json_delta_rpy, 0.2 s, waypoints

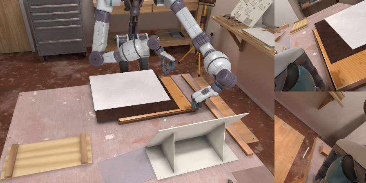R 352 162 803, 23 -7 -97, 20 98 -2, 0, tips 21 46 152, 27 62 154, 9 54 86. L 792 182 807, -15 -1 -99, -10 99 0, 0, tips 21 -46 153, 26 -62 154, 8 -54 85. Base. Camera 1754 -423 1678, -79 20 -57, 24 97 2

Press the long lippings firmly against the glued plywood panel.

{"right": {"position": {"x": 1.8, "y": 0.4, "z": -11.0}, "rotation": {"roll": 0.4, "pitch": -0.2, "yaw": 1.3}, "thumb": {"thumb_x": 0.0, "thumb_y": 3.5, "thumb_z": -1.2}, "index": {"index_x": -1.0, "index_y": 3.2, "index_z": 0.6}, "middle": {"middle_x": 0.0, "middle_y": 0.0, "middle_z": -0.1}}, "left": {"position": {"x": -0.1, "y": -1.5, "z": -10.4}, "rotation": {"roll": 0.1, "pitch": -0.2, "yaw": 0.0}, "thumb": {"thumb_x": 0.4, "thumb_y": -4.5, "thumb_z": -1.2}, "index": {"index_x": -0.1, "index_y": -1.0, "index_z": -0.4}, "middle": {"middle_x": 0.0, "middle_y": 0.4, "middle_z": 0.8}}, "base": {"forward": 0.3, "left": 0.4, "turn_left": 0.0}}
